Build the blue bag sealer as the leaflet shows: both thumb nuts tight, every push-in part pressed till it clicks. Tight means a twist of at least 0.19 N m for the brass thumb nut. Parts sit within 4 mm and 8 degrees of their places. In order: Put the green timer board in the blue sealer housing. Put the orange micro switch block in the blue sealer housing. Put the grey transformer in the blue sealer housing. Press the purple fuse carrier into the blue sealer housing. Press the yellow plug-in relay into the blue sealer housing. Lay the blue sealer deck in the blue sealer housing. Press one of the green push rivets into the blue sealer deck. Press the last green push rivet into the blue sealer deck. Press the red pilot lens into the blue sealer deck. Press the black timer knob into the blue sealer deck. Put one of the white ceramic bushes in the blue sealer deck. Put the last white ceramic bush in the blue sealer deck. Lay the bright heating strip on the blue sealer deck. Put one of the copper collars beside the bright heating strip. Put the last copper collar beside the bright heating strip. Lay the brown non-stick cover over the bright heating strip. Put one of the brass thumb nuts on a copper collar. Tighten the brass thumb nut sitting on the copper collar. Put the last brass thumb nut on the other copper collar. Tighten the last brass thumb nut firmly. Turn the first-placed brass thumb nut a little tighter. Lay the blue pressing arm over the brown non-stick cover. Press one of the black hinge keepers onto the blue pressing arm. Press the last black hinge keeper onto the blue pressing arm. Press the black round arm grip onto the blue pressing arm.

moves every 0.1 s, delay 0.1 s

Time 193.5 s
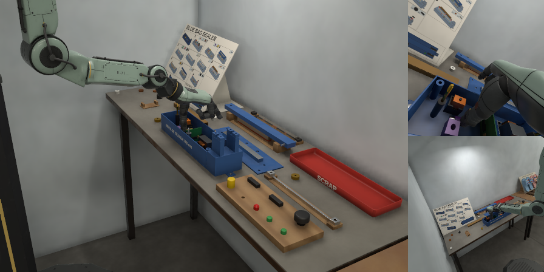C525 R500655603520597515591476534079t521491648i519625648m508552589r487549580e399576532

hold
Rt496502500
Rt496503501
hold
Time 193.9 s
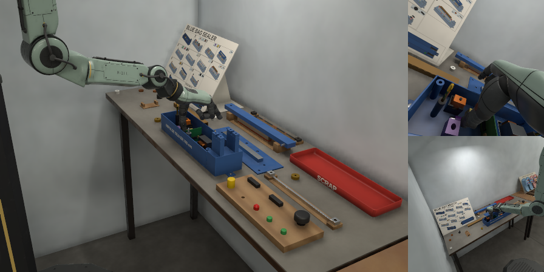C525 R500655603520597515591476534079t520491647i519625648m508552589r487549580e399576532

Rt497503501
hold
R501498501t497502500
R502496502
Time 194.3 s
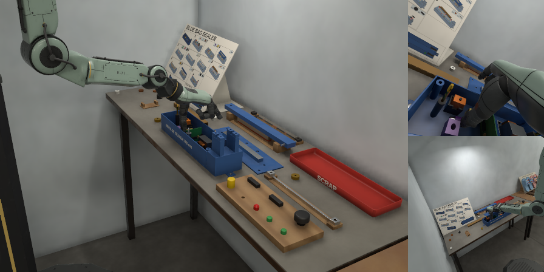C525 R500655603520597515591476534079t520490648i519625648m508552589r487549580e399576532

R504496503
R505497504
R506498505
R507499505
